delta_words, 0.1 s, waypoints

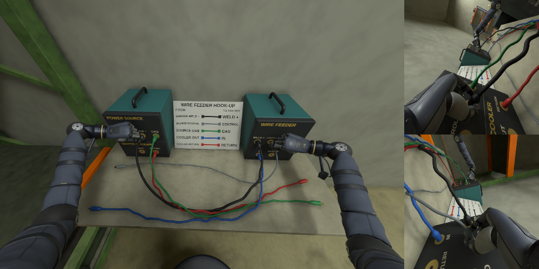R 348 480 450, -34 66 67, -90 -43 -3, 6, tips 15 31 124, 16 59 125, 7 45 63, -10 43 56, -22 42 51. L -306 457 477, 39 78 49, -91 42 4, 9, tips 16 -29 124, 17 -61 125, 6 -45 62, -10 -43 56, -22 -41 51. Base. Head 0 42. Camera 636, 0 67 74, 100 0 0

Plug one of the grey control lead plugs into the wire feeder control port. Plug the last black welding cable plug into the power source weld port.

R up 1 close 6t501521493i503480492m500499501r500500500l500500500 L right 1 up 1 away 1 tipaway 0 close 9t501470488i504528486m500500500r500500500l501501501 B500500500 E502499
